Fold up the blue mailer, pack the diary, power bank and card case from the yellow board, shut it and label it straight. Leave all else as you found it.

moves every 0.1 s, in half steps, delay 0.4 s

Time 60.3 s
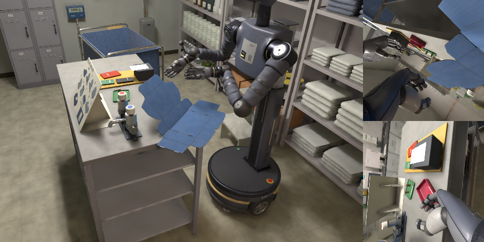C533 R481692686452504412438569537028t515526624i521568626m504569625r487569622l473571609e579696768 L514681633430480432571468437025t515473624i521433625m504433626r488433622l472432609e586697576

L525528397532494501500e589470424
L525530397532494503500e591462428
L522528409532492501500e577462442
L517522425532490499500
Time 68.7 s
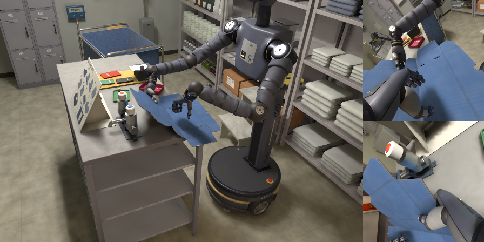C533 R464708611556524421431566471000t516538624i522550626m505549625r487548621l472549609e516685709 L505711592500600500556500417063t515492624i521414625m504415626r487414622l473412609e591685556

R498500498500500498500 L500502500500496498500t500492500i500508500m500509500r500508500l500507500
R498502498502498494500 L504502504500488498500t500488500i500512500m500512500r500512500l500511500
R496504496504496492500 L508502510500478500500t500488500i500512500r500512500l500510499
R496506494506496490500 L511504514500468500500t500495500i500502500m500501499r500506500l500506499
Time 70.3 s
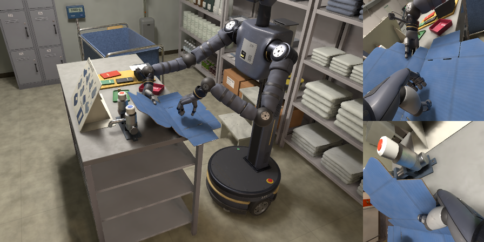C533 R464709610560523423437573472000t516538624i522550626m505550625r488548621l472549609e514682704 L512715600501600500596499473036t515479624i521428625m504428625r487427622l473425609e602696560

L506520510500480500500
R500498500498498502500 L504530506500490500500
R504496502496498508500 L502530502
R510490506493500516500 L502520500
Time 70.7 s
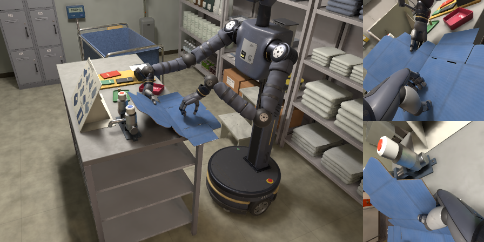C533 R464709610560523423437573472000t516538624i522550626m505550625r488548621l472549609e514682704 L515716603501600500600499500036t515479625i521428625m504428625r487427622l473425609e602700566

R516484507489500525500m499494496l501498499 L502518500
R520482509485500529500
R522484509485500533500 Li500499501m500499501
R525486511484500535500m501494497
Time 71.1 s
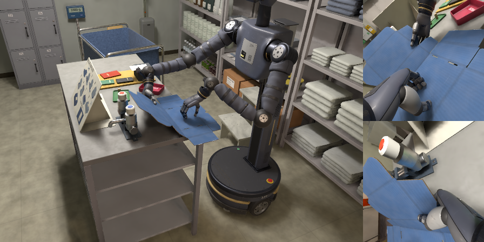C533 R465709610560524423434569470000t516538624i522550626m505550625r488548622l472549609e516684707 L515720604500600500600500508036t515479625i521428625m504428625r487427622l473425609e604702568

R527488511484500535500 Lm500498501
R527490511484500535500e530526543
R527492511486500535500 Lt501499500i501498501
R529496511486500535500
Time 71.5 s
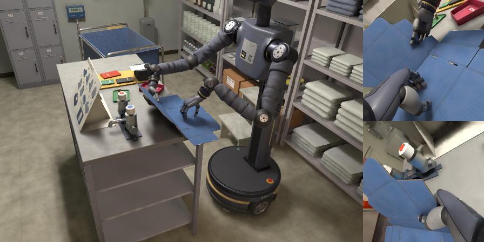C533 R469705612553529421420549464000t515538624i522550626m503550624r488549622l472548609e521691716 L515720604501600500600499508036t515479624i521428625m504429625r487427622l473425609e604702568

R529498511484500535500 Lm499497501
R529500513483500533500
R529504511485500533500
R529508511486500535500 Li501497501
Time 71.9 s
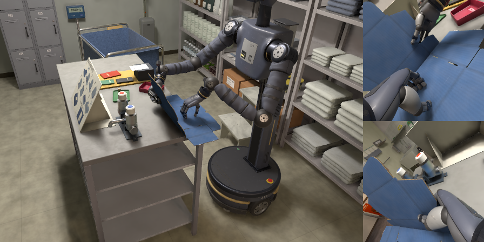C533 R474702615545532417411521460000t516538624i522550626m504550625r488549622l472548609e528697725 L515720604500600501600500508036t515479624i521429625m504428625r487427622l473425609e604702568

R529510511484500535500
R529514511484500535500
R529518511486498535500 L502520500i501497500m500498501
R527520511486498535500 Lt501499500
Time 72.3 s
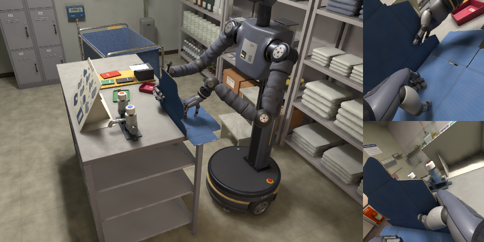C533 R480701617536533413409493459000t516538624i522550626m504550625r488549622l472548609e537702730 L515720604500600500600500508036t515479624i521428626m504427625r487427622l473425609e604702568

R526522509486500535500 Lt501499500
R524526509484500535500 Li500497500
Rm501495498r501493496l502499500
R492510492506500492500 Lm501499500
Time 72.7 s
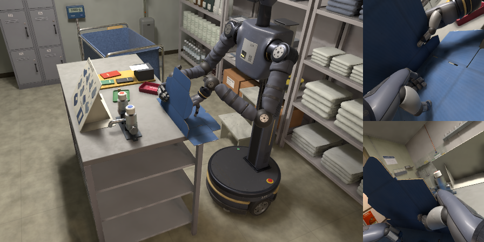C533 R486702620528531409415464462000t516539624i522550626m504550625r488549622l472548609e549709729 L515720604500600500600500508037t515479624i521428626m504427625r487427622l473425609e604702568

R477500485515500471500 Lm501500500
R471498483518500463500 Li500499500
R471500483518500461500 Lt501499500
R469502483518500461500 Lt501495499i500502500m500501500
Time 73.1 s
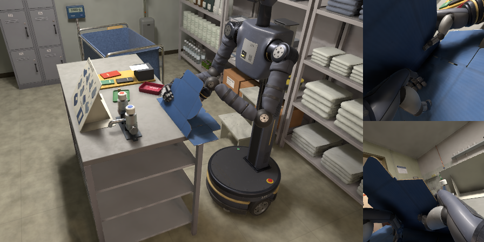C533 R490704622523527406423446466000t516539624i522550626m504550625r487549622l473548609e556712725 L515720604500600500600500507037t515478624i521426625m504426625r487427622l473425609e604702568

R469504483518500461500 Lt501490499i500505500m500502500
R469504483518500461500 Lt501486497i499507499m500503499
R469506483520500461500
R469508485520500461500 Lt501494499m500503500
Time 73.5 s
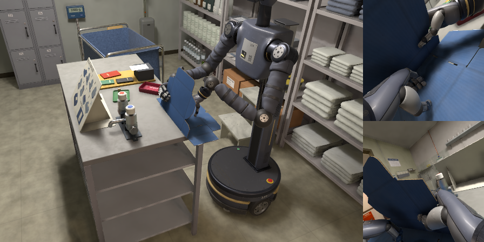C533 R484702620530531410413470461000t516539624i522550626m505550625r487549622l473548609e541704731 L515720604500600500600500508037t515479624i521427625m504427625r487427622l473425609e604702568

R471508485518500461500 Lt499512502i500498501m500498501
R471510485518502461500 Lt499513503
R471510485518500463500 Lt499512502
R471512485518500463500r502492496l500499499 Lt499510502i501497501m500497501
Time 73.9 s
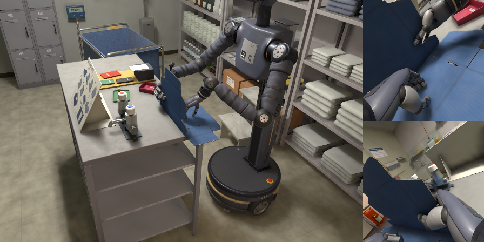C533 R478701617539532414409500459000t516538624i522550626m505550625r487548622l473548609e531697729 L514721604499600501600501508022t516466622i520429624m504429624r487427622l473425609e604702568

R471514485518500463500 Lt499511502i501496502
R473514485518500463500 Lt499511502
R477512487517500467500 Lt499512502m499497502
R481510489513500475500 Lt499511501i501495501m499498501
